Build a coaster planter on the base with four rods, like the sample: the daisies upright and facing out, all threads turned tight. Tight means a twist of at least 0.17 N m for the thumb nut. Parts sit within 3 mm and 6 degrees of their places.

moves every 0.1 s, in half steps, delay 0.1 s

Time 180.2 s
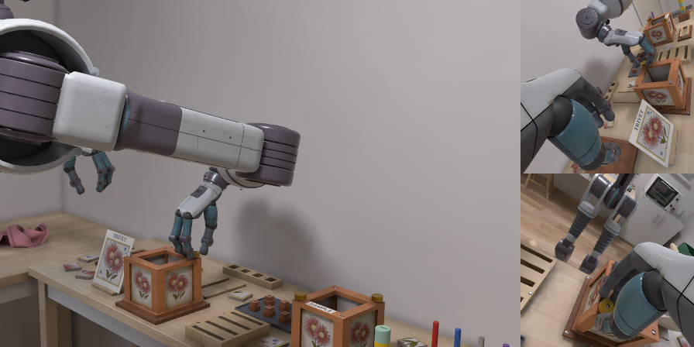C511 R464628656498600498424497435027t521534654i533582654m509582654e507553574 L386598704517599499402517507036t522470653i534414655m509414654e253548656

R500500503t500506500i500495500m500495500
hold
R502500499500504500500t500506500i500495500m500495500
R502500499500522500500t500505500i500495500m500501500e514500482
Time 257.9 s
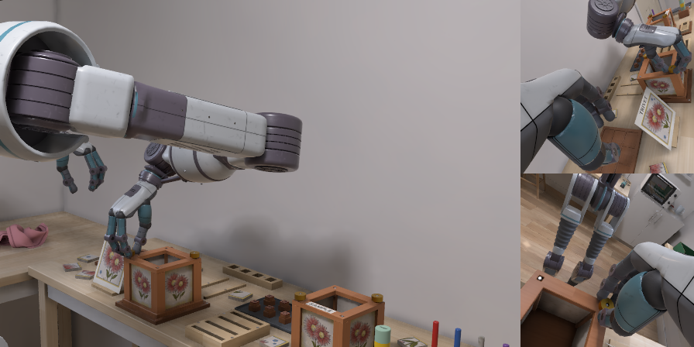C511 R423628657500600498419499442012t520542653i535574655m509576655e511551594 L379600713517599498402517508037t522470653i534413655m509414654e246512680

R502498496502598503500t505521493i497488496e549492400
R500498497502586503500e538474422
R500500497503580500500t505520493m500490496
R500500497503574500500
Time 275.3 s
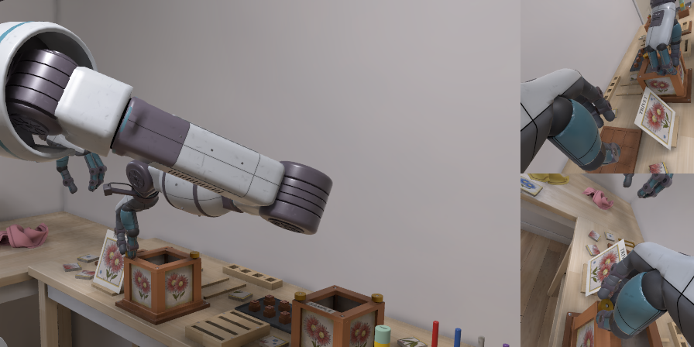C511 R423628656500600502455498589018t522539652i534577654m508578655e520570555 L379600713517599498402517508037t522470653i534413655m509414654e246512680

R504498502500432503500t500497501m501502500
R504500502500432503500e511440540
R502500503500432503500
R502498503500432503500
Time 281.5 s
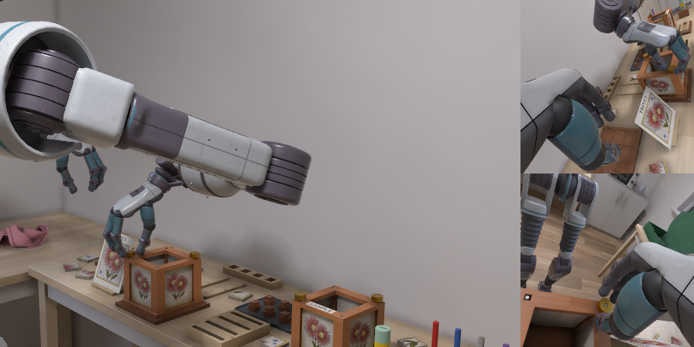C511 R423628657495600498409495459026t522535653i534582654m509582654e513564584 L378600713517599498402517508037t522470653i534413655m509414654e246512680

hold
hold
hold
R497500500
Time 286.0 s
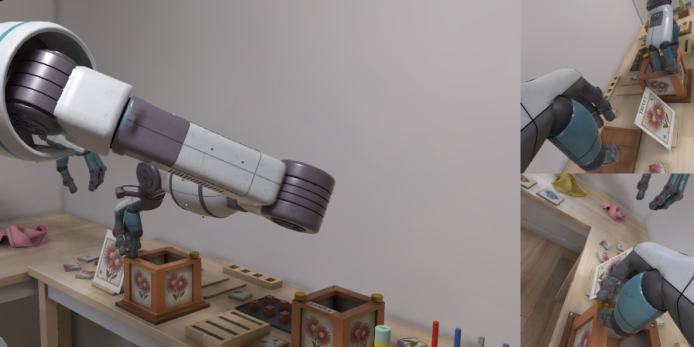C511 R423628655497600504443495582011t520542652i535573654m508576655e521569552 L379600713517599498402517508037t522470653i534413655m509414654e246512680

hold
R500500503500496500500t501500500i500501500m500501500
R501500502500486500500t501500500i500501500m500501500
R500500500500474500500t500498500i500503500m500503500
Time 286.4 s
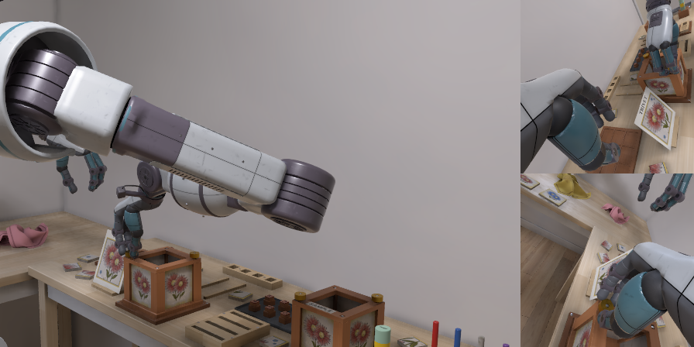C511 R423628656497600504440495580016t520540653i535575654m508577655e521569553 L379600712517599498402517508037t522470653i534413655m509414654e246512680

R500500500500456500500t500494500i499507500m500506500
R501500502497440500500t501493500i499507500m501505500
R502500503497432500500i499504500
R502498503498428501500t501498500m501500499
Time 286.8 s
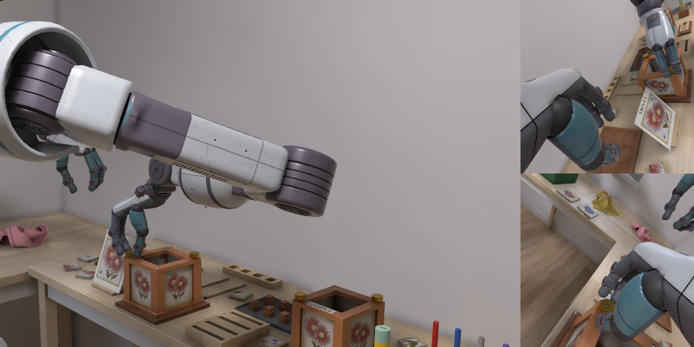C511 R423628656497600503416496554027t520534653i534581654m508583655e522563557 L379600712517599498402517508037t522470653i534413655m509414654e246512680

R501498502498426501500
R500498503498418501500m500499500
R500500503497412500500
R498502504497408500500e460500598
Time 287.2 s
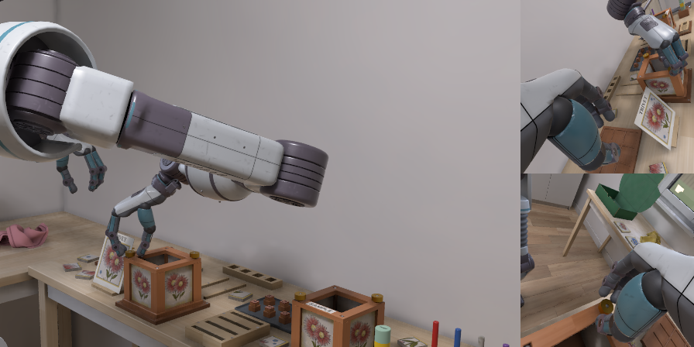C511 R423627656495600501400495500028t521533653i534582654m509582654e520562569 L379600712517599498402517508037t522470653i534413655m509414654e246512680

R498502504497412500500
R498500501499440498500t500501501
hold
R502500499
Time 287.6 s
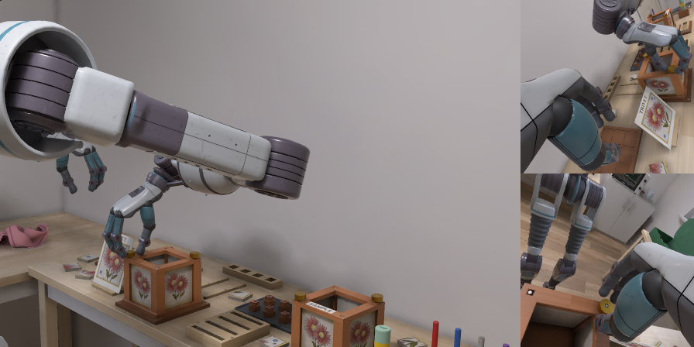C511 R423628656495600498413495451027t521534653i534582654m509582655e512562586 L378600713517599498402517508037t522470653i534413655m509414654e246512680

hold
hold
Rt501500500
Rt501504500i500498501m500497500
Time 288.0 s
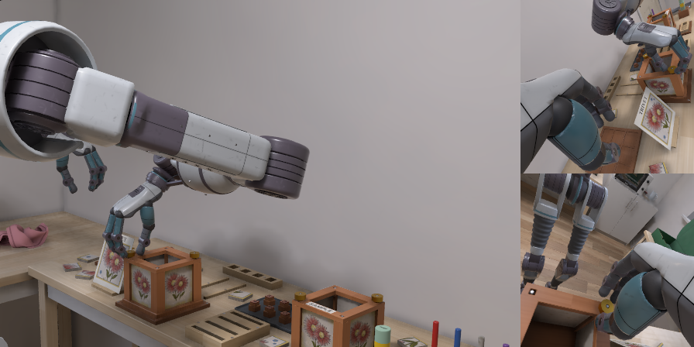C511 R423628656495600498413495451027t521535654i534582654m509582655e512562587 L379600712517599498402517508037t522470653i534413655m509414654e246512680

R501500502t500506500i500494501m500493500
R503502500i500491500
Rt500506500i500493500m500495500
Rt500502499i500497499m500499499
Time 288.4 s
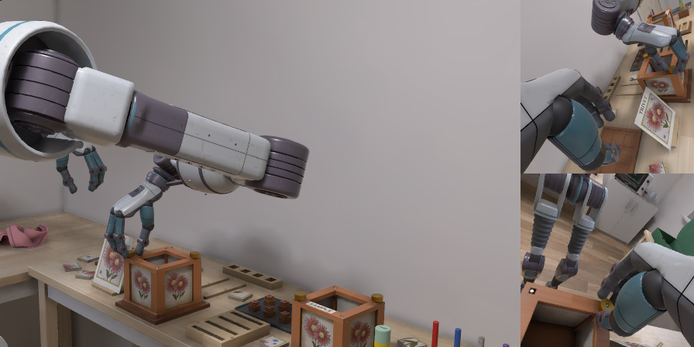C511 R423628656496600498413495451018t521539654i534576655m509577655e512562587 L379600713517599498402517508037t522470653i534413655m509414654e246512680

Rt501513496i498493498m500493497
Rt503525491i497488495m499488494
Rt504533487i497483494m499484493
R500500500498502501500t504534486i497483493m499483492
Ri497483493m499482492
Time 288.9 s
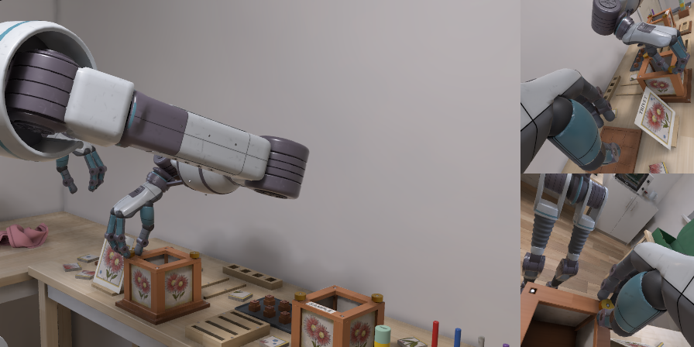C511 R424628656496600498413495451013t521542653i534574655m508576654e512562587 L379600713517599498402517508037t522470653i534413655m509414654e246512680

R500500500500506500500i497484494
R500500500500516500500t505533486
R500500500500524500500
R500500500500532500500t506531487i497486495m500483492e516496469
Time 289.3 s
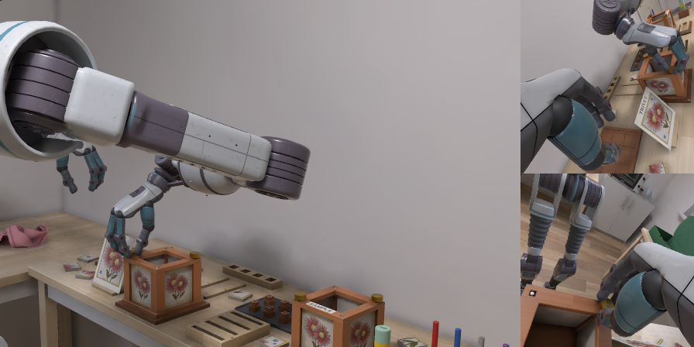C511 R424628656495600497411495454012t520542653i534572654m508576654e512562585 L379600713517599498402517508037t522470653i534413655m509414654e246512680

R499500498500538500500
R499500498500540500500t505529488i496488495
R499500498501540502500t505529489m500483493
R499500498501540502500t505528489m500484493
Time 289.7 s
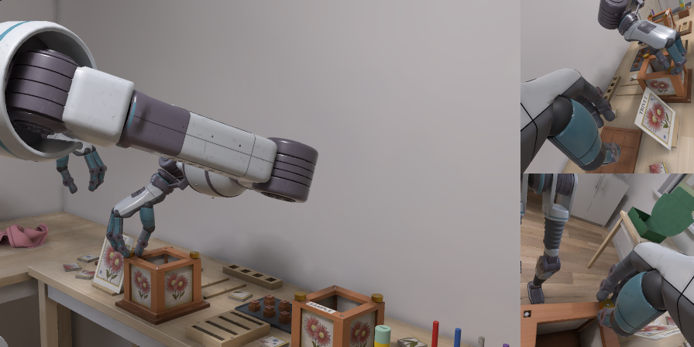C511 R424628656495600498403495477011t521542653i535572654m508577654e516562578 L379600713517599498402517508037t522470653i534413655m509414654e246512680

R500500500500538500500
R500500500500538500500i498488496e516492465
R500500500503540500500
R498500501503540500500
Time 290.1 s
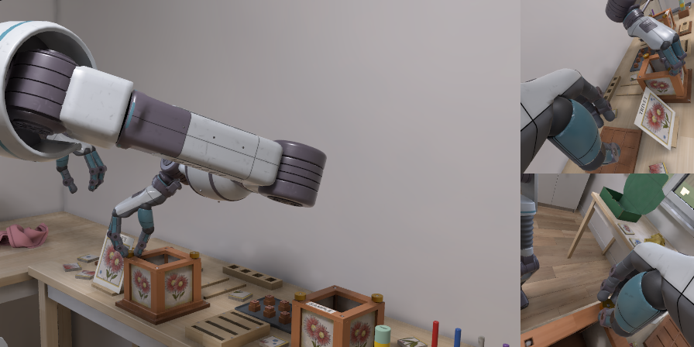C511 R423628656495600499400495509012t520542653i534572654m509578655e519561570 L379600712517599498402517508037t522470653i534413655m509414654e246512680

R500500500500540500500
R501500502500540500500t503526490i497492497m499482492
R502500503500540500500
R502500503503540500500
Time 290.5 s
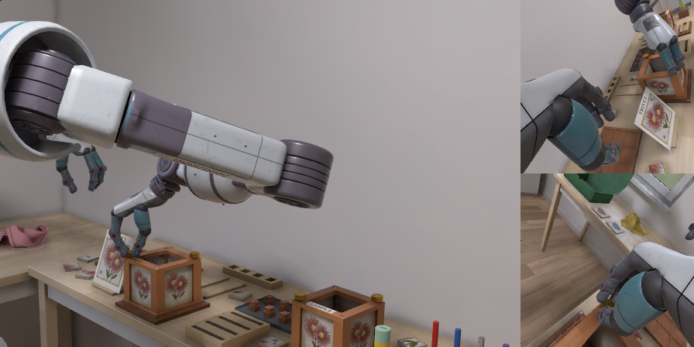C511 R423628655496600501407495537010t522543652i534569653m509579655e522561563 L379600712517599498402517508037t522470653i534413655m509414654e246512680

R502500503503540500500
R502500503500540500500e504504479
R504500505500540500500
R504500505502540499500t505526490i499493497m498480491
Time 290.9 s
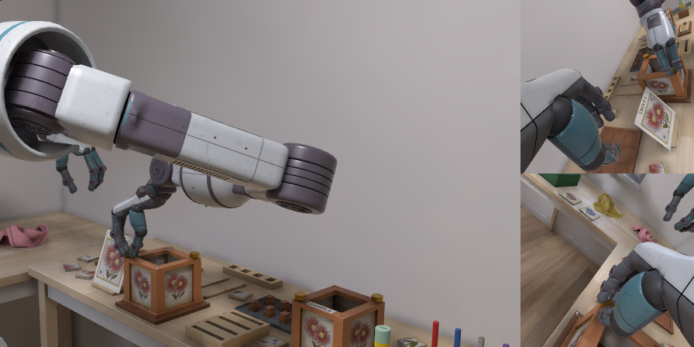C511 R423628655496600503419495558010t521543652i533569653m510579655e523562557 L378600712517599498402517508037t522470653i534413655m509414654e246512680

R504500505502532499500
R505502503502518499500
hold
Rt506527490i498495498m498478490
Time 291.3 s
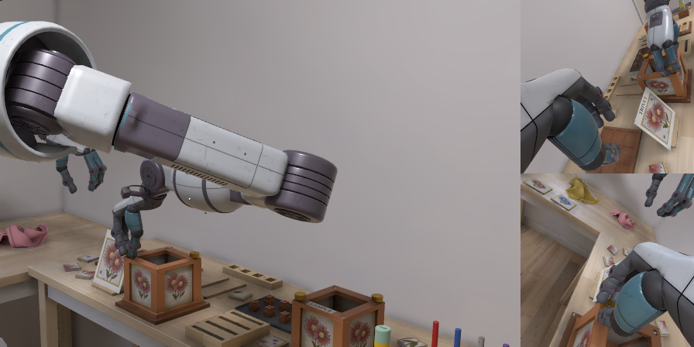C511 R422628655496600504436495576010t521543652i534568653m509580655e522565554 L378600712517599498402517508037t522470653i534413655m509414654e246512680

R505500503499502498500
hold
hold
R505502506t503515495i499497499m501487495
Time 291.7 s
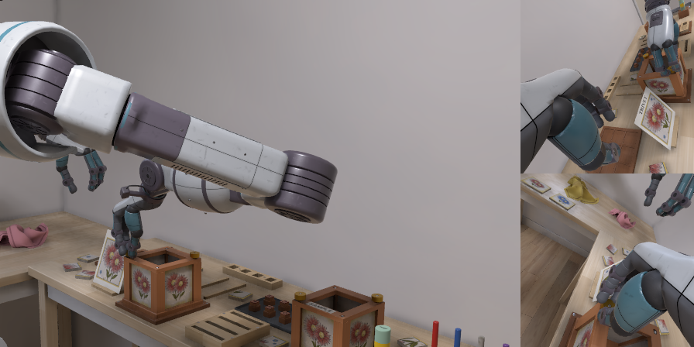C511 R422628655497600504436495577010t521544652i534569653m507579655e522565554 L378600713517599498402517508037t522470653i534413655m509414654e246512680

R503502508499500498500t500501500i500499500m500499500
R505502506499498498500t500499500i500501500m500501500
R505502506500496500500
R505500506500488500500i500501500m500501500
R505500503499476498500t500500499i500501500m500501500
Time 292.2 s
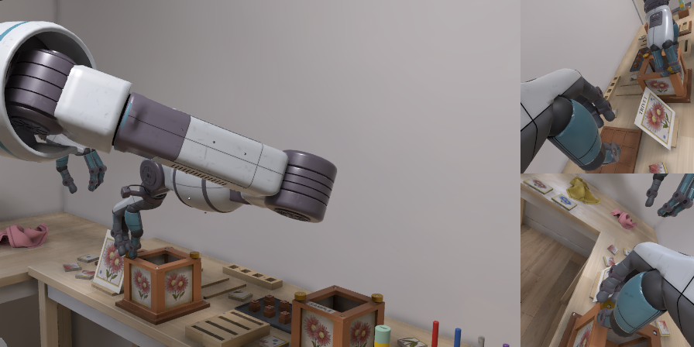C511 R422628655496600504434495575014t521541653i534570654m508581655e522565554 L379600712517599498402517508037t522470653i534413655m509414654e246512680

R505500503499456498500t499497499i500504499m500504500
R505500503500440500500t499494500i500509500
R505500506500432500500t500493500i500511500m501502499
R502500503499424498500t500495501i499510501m501499499
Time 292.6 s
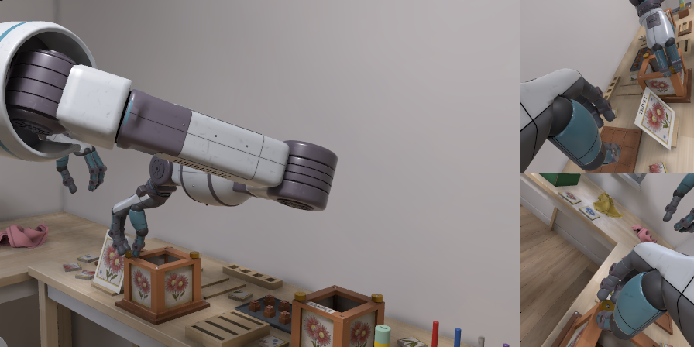C511 R423628655496600503416495553021t521538652i535575653m508584655e523560559 L379600713517599498402517508037t522470653i534413655m509414654e246512680

R500500503497418500500t501498501i499503501m501498500
R500498503498414501500t500500501i499499501m501498500
R500500503497408500500e463502592
R498500504499406498500t500501500
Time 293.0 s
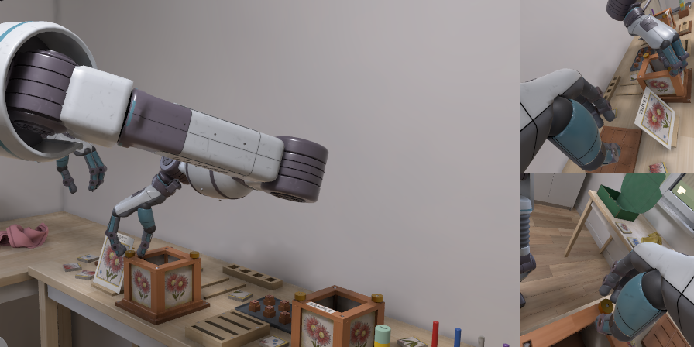C511 R423628656495600501400495499029t521533653i534583655m509582655e519560572 L379600713517599498402517508037t522470653i534413655m509414654e246512680

R498500504497412500500e456492599
R497502500497444500500
R498500501499478498500
R502500499499494498500
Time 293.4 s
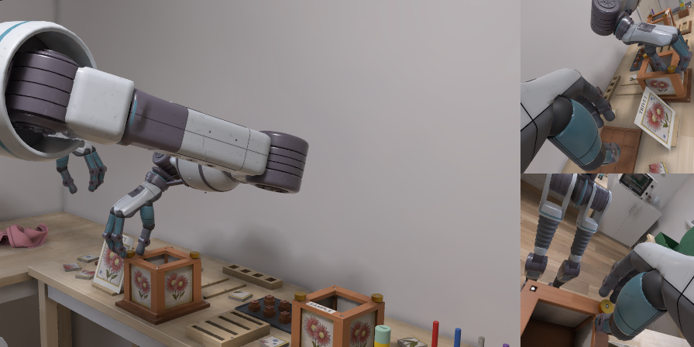C511 R423628656495600498416495446027t521534653i534582655m509582655e512559589 L378600713517599498402517508037t522470653i534413655m509414654e246512680

hold
hold
R501502502t500502500i500497500m500498500
Rt500505500i500494500m500494500
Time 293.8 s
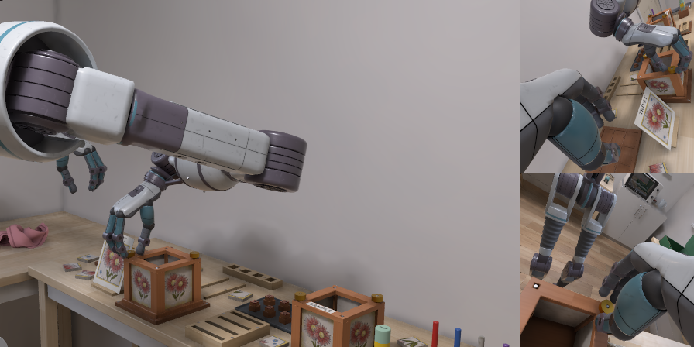C511 R423628656496600497418495443027t521534653i534582655m509582655e511559590 L379600712517599498402517508037t522470653i534413655m509414654e246512680

Rt500508500
Rt500505500i500494500m500494500
Rt500505500i500494500m500500499
Rt500506498i500496499m499495498
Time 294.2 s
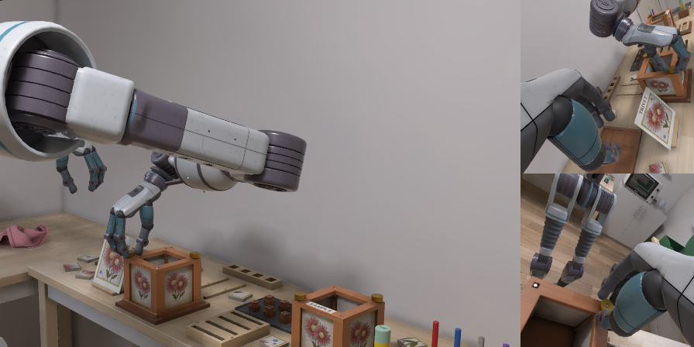C511 R423628656496600497418495443017t522539654i534576655m509578655e511559591 L379600713517599498402517508037t522470653i534413655m509414654e246512680

R501502502500502500500t502520493i498492496m499489495
Rt503528489i498488495m499484494
R500500500500502500500t502522492i498490496m499488495
R500500500500504500500t502522492i498489496m499488495
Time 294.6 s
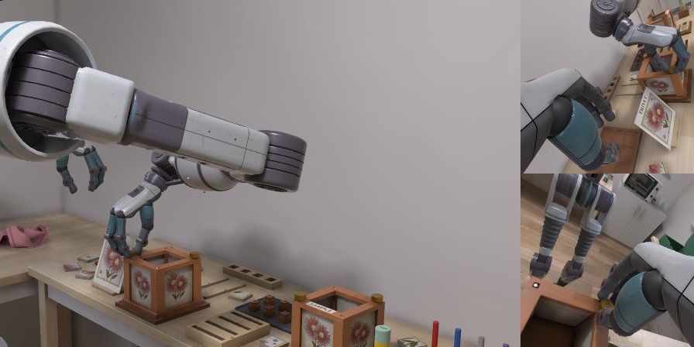C511 R423628656496600497417495444013t522542653i534574654m509577654e511559590 L379600713517599498402517508037t522470653i534413655m509414654e246512680

R500500500500510500500
R499500498500520500500m500488495
R500500497500530500500t504525490i498487495m500486494
R500500497500536500500t505529488i497486495m500484493
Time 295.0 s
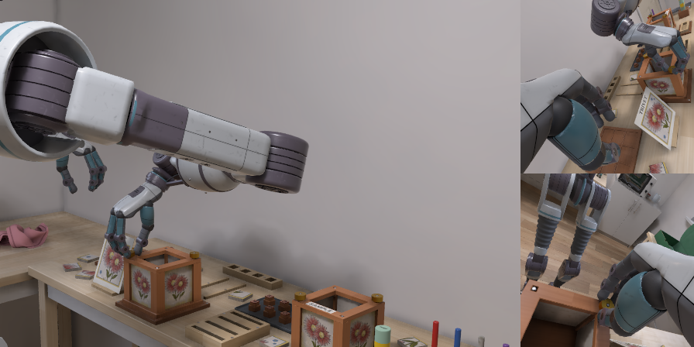C511 R424628656496600497413495451012t520543653i534574654m508576654e512560588 L379600713517599498402517508037t522470653i534413655m509414654e246512680

R499498498500538500500t507532486i497485494m499482492
R500498500501540502500i497486495e521496458
R500498500501540502500
R500498500501540502500t511532487i497488495
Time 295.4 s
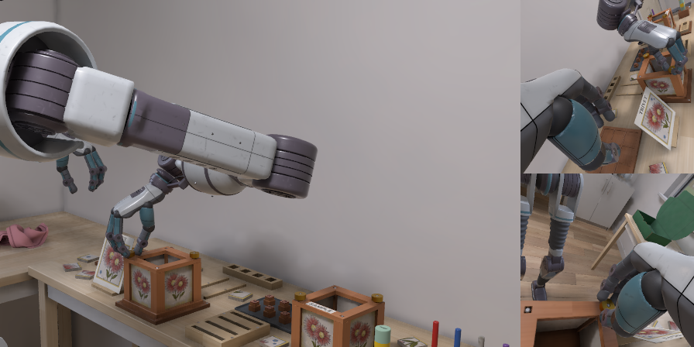C511 R424628656496600498403495476011t516543652i534571653m509577655e516560580 L379600713517599498402517508037t522470653i534413655m509414654e246512680

R497498500501540502500t512530488
R498498501500540500500
R498498501500540500500t514529489i497491496m499482491
R498500501501540502500t515528490m499482492e514490463
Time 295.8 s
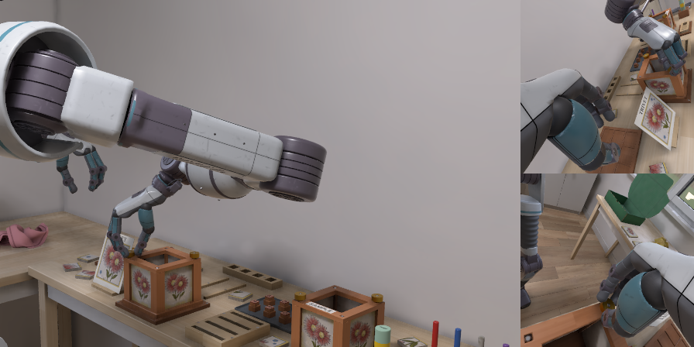C511 R424628655495600499400495504011t515543652i534570653m508578655e519560572 L379600712517599498402517508037t522470653i534413655m509414654e246512680

R500500500501542502500i497491497
R500498503502542499500
R501500504502540499500t506527489m499480491
R502500506501540502500t505526489
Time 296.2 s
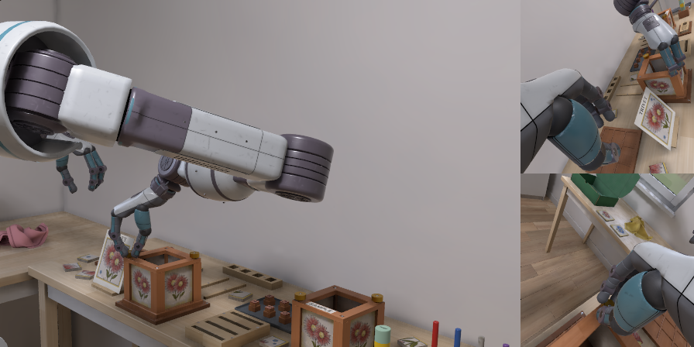C511 R423628655496600501405495532009t524544652i533568653m508579655e522558565 L379600712517599498402517508037t522470653i534413655m509414654e246512680

R505500506501542502500t498521491i499494498m500478490
R505502506502542499500t496519492i499493497m500479491
R507502505502540499500
R507504505502538499500t495519492
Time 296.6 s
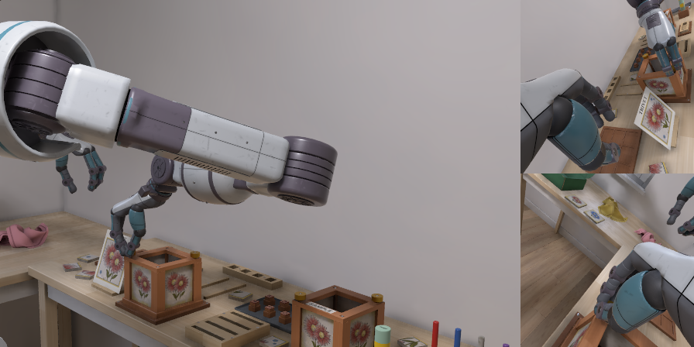C511 R422628655495600502416495554002t530549651i532565652m509578655e523559559 L378600712517599498402517508037t522470653i534413655m509414654e246512680

R510504503499526498500t495519492m499483494
Rt495518493i499494498m499485494
Rt495517493
Rt495516494i499494498m499485494
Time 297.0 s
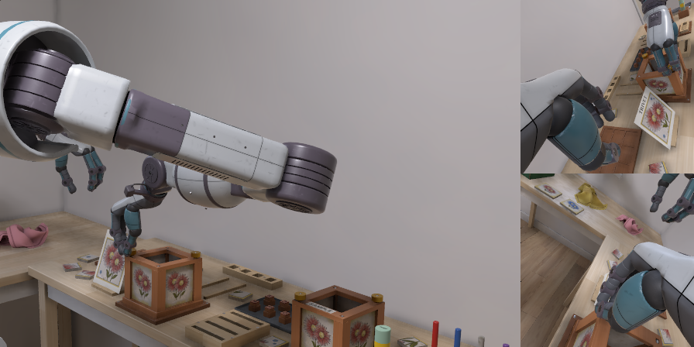C511 R421627655496600503430495571000t529551651i533566652m509576655e523562556 L378600713517599498402517508037t522470653i534413655m509414654e245512680

Rt495514494i499495498m499485494
Rt494506497i500500499m500491496
Rt493491501i501510501m500500498
Rt492481502i501514502m500507499
Rt491479503i501515503m500507500
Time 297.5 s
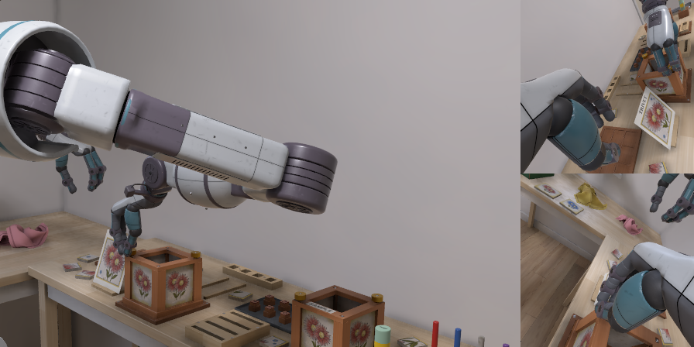C511 R422627655496600503430495571003t529550650i533569652m509578655e523562556 L378600713517599498402517508037t522470653i534413655m509414654e246512680

Rt491481502i500510501m500506500
Rt497493501m500503500
Rt500499500
R499498498
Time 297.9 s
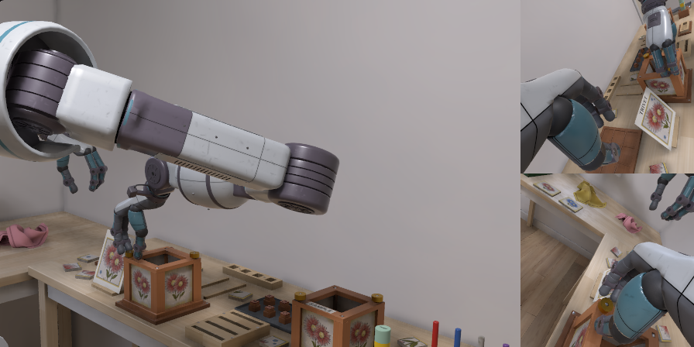C511 R423628655496600503430495571035t520529653i534584655m509585654e523561556 L379600713517599498402517508037t522470653i534413655m509414654e246512680

R496482498t501502500m500499500
R498460497
R513442484501504502500e515464480
R535436470502510503500
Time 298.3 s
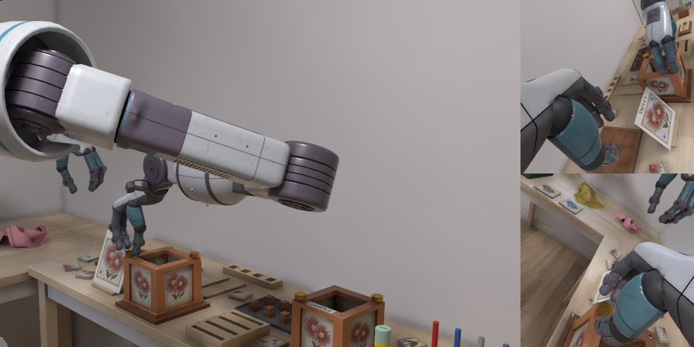C511 R423624655496600503430495571034t521531653i534585654m509585654e524560556 L379600713517599498402517508037t522470653i534413655m509414654e246512680

R563448448502518503500
R587466429502524503500
R599476422502528503500
R600478424504528502500
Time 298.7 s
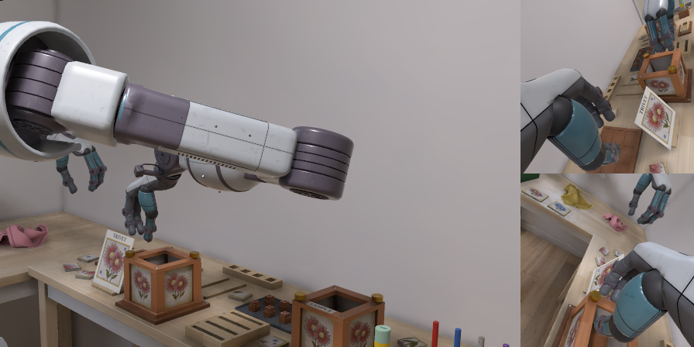C511 R435613645495600506439492579033t521531653i534585654m509585654e528551537 L379600713517599498402517508037t522470653i534413655m509414654e246512680

R597478426504526502500
R597480426504526502500
R597478426504528502500
R597476426503528500500
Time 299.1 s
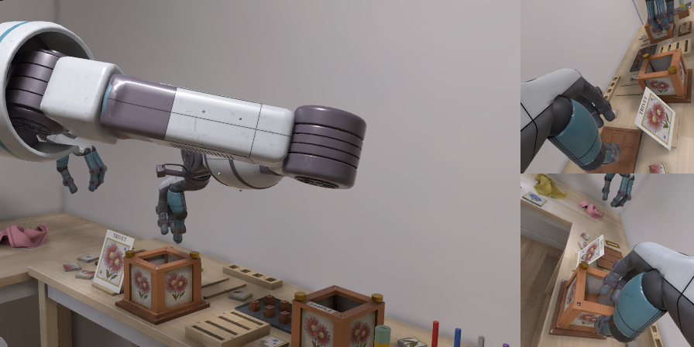C511 R456608629495599510457488589033t521531653i534585654m509584654e527538504 L379600713517599498402517508037t522470653i534413655m509414654e246512680

R597476426503526500500
R597478426504526502500
R592480430504526502500e441434396
R586480435503524500500e442446413
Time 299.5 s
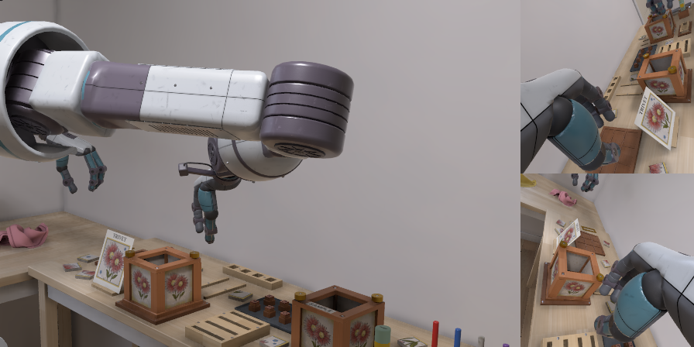C511 R477603613496599515476485596033t521531653i534585654m509584654e517521476 L379600712517599498402517508037t522470653i534413655m509414654e246512680

R567484450502518499500
R546490464502512499500
R522496483500506500500
hold
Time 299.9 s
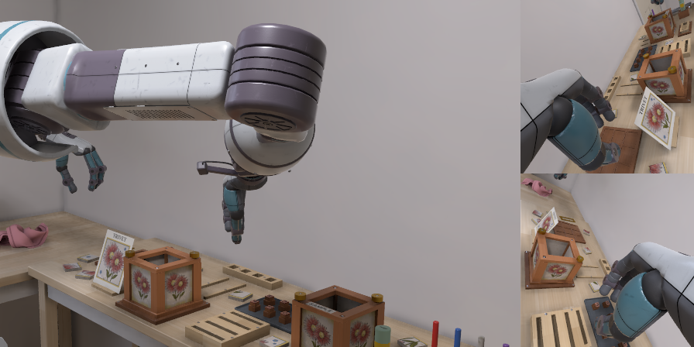C511 R491599602498598517489483598033t521531653i534585654m509584654e507511462 L378600712517599498402517508037t522470653i534413655m509414654e246512680

R501500502
hold
hold
hold
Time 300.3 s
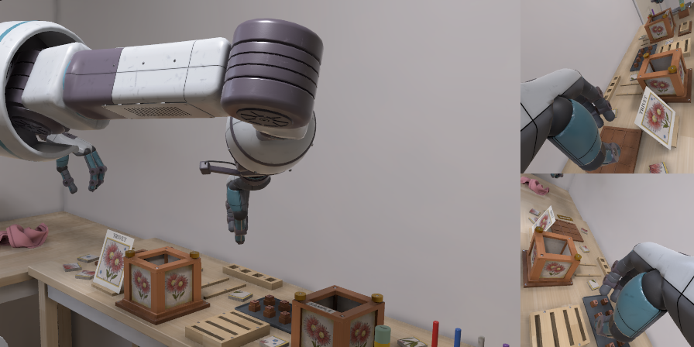C511 R492599602498599517490483598033t521531653i534585654m509584654e506511461 L379600713517599498402517508037t522470653i534413655m509414654e246512680

hold
hold
hold
hold
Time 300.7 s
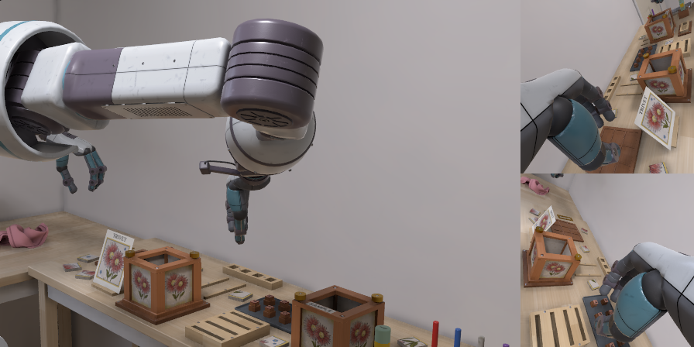C511 R492599602498599517490483598033t521531653i534585654m509584654e506511461 L379600713517599498402517508037t522470653i534413655m509414654e246512680

hold
hold
hold
hold
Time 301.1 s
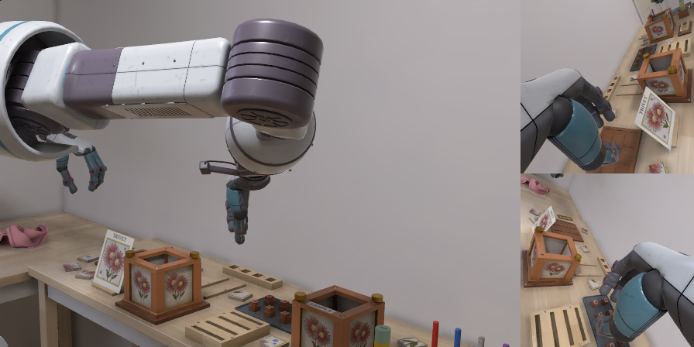C511 R492599602498599517490483598033t521531653i534585654m509584654e506511461 L379600713517599498402517508037t522470653i534413655m509414654e246512680

done
